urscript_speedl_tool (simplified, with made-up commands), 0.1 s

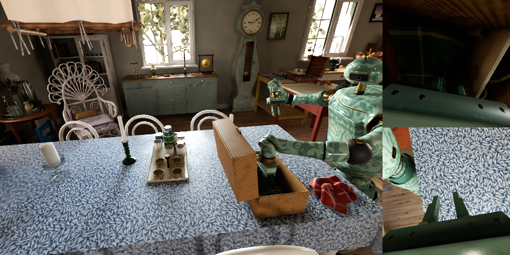R 597 505 1201, 4 89 -45, -99 0 -10, 31. L 328 637 682, -1 100 1, -11 -1 99, 16. Base. Camera 683, -1 44 90, 100 3 0

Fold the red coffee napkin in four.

right: speedl(in_tool([0.000, 0.000, 0.000, 0.00, 0.00, 0.00]), a=5)
right: rq_move(183)
left: speedl(in_tool([-0.004, -0.001, -0.012, 0.00, 0.00, 0.00]), a=5)
left: rq_move(219)
set_base([0.000, 0.000, 0.00])
